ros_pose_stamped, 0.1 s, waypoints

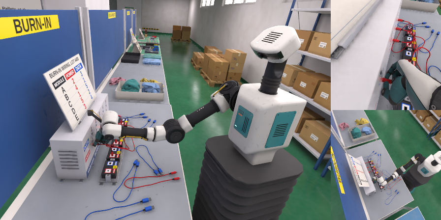R 652 -367 951, 54 13 -83, -32 -89 -34, 0, tips 15 36 106, 19 56 108, 7 45 63, -10 43 56, -22 42 51. Base. Camera 607 555 1619, -31 -84 -44, -95 31 8
pose: {position: {x: 0.6524, y: -0.3669, z: 0.9505}, orientation: {x: -0.936, y: 0.204, z: -0.259, w: 0.125}}
gripper: {position: 0.0000}
thumb: {thumb_x: 0.0152, thumb_y: 0.0356, thumb_z: 0.1056}
index: {index_x: 0.0186, index_y: 0.0558, index_z: 0.1080}
middle: {middle_x: 0.0066, middle_y: 0.0450, middle_z: 0.0628}
ring: {ring_x: -0.0103, ring_y: 0.0434, ring_z: 0.0562}
little: {little_x: -0.0220, little_y: 0.0416, little_z: 0.0506}
base: {forward: 0.0000, left: 0.0000, turn_left: 0.000}

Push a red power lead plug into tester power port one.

pose: {position: {x: 0.6518, y: -0.3667, z: 0.9507}, orientation: {x: -0.936, y: 0.197, z: -0.261, w: 0.127}}
thumb: {thumb_x: 0.0201, thumb_y: 0.0530, thumb_z: 0.0952}
index: {index_x: 0.0226, index_y: 0.0386, index_z: 0.0969}
middle: {middle_x: 0.0066, middle_y: 0.0450, middle_z: 0.0626}
ring: {ring_x: -0.0098, ring_y: 0.0423, ring_z: 0.0558}
little: {little_x: -0.0213, little_y: 0.0407, little_z: 0.0512}
base: {forward: -0.0001, left: -0.0001, turn_left: 0.000}
